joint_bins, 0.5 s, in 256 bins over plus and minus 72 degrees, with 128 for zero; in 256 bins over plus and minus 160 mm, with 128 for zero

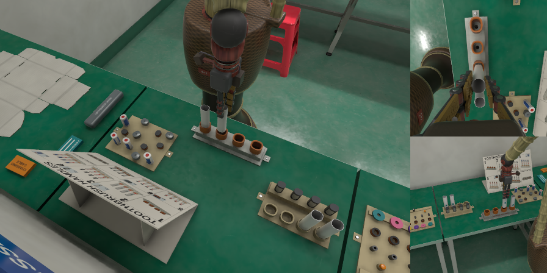R joints -27 4 39 103 0 33 -65, 442 214 186, 0 0 -100, 100 4 0, 24. Torso joints 298. Base. Camera 895 424 787, -47 -29 -84, -50 86 -2

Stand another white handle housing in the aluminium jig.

128 130 129 128 128 126 128 24 128 128 128 128
